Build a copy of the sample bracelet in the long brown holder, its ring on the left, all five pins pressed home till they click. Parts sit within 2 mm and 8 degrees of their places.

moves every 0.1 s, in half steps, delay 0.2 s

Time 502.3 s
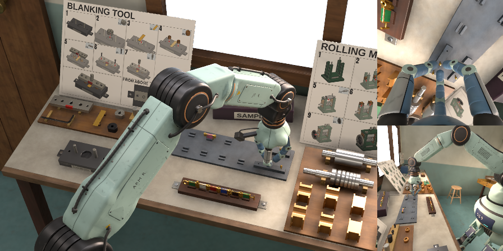C547 R540831527500600500531500595012t500486646i512507647m488507647e485722478

R500510500t500505500i495497499m505497499
Rt500503500i495497499m505497499
Rt500502498i495497497m505497497
Rt500506496i491495494m509495494
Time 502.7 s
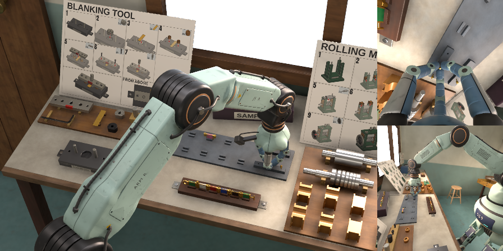C547 R540833527500600500531500595003t500490647i508505647m492505647e485724479

Rt500509494i487493491m513493491
Ri488493492m512493492
R500498500
R500488500m510493493
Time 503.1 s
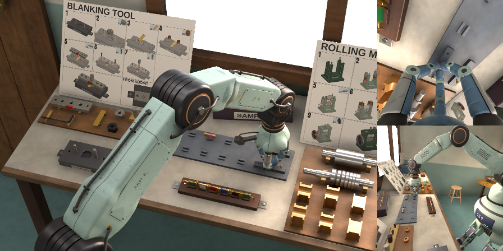C547 R540833527500600500531500595001t500490646i506504646m494504646e485724479

R499476499
R492462494
R479454489
R456462478
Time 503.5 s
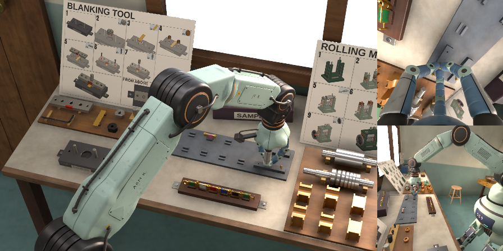C547 R540830527500600500531500595001t500490646i506504646m494503646e485722478

R433478463i490492493
R420490456
R415496452
R412498452
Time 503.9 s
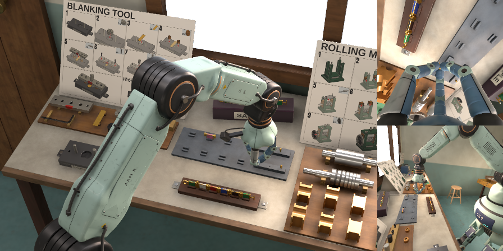C547 R526823520500600501531499595001t500490646i507504646m493503646e475707473

R416500454
R430502460
R449504470
R470506484
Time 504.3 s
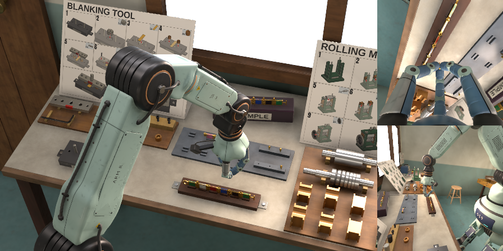C547 R509823510501600501531499595001t500490646i507504646m493503646e466697468

R488508495
R499506499
R501504499
R500502500
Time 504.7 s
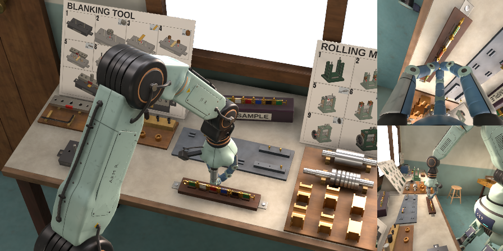C547 R505824508500600501531499595001t500490646i507504646m493503646e464696467

Rt500510495i490492493m510495494
hold
hold
R500502497
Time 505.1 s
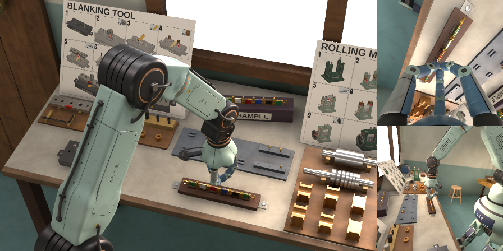C547 R505825508500600500531500595001t500490646i507504646m493503646e464696467

R499506496
R496508496
R497510497
R499510499
